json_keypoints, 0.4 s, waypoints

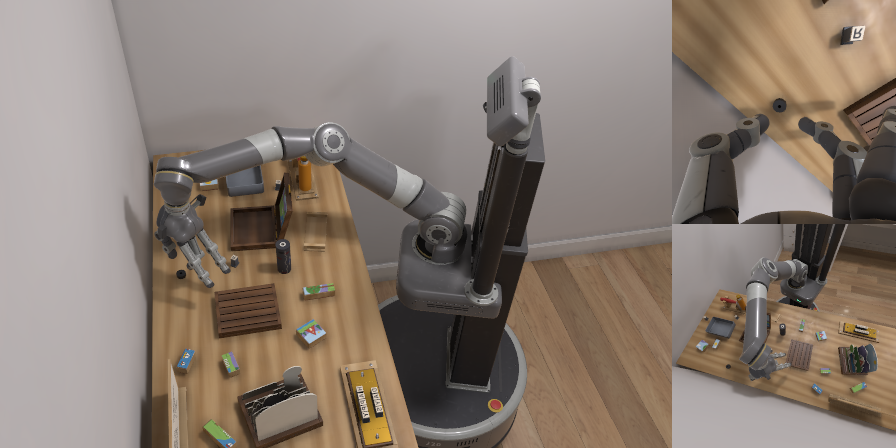R 732 223 81, 8 4 -100, -90 43 -6, 40, tips 0 -32 176, 30 125 157, 0 30 178, -30 122 160. Base. Camera 175 1389 1433, 9 -70 -71, -99 -14 1
{"arm": {"points": [722.5, 218.5, 200.9, 759.2, 210.3, 83.1, 705.6, 236.0, 79.7], "thumb": [0.0, -32.5, 175.9], "index": [30.3, 124.7, 157.0], "middle": [0.0, 30.4, 178.0], "ring": [-30.3, 121.8, 159.6]}, "base": [0.0, 0.0, 0.000]}

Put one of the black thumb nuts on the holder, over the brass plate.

{"arm": {"points": [743.5, 219.8, 180.9, 770.6, 206.8, 60.9, 717.1, 233.3, 60.9], "thumb": [0.0, -32.4, 176.0], "index": [30.3, 125.3, 156.8], "middle": [0.0, 30.7, 178.0], "ring": [-30.3, 126.0, 155.4]}}
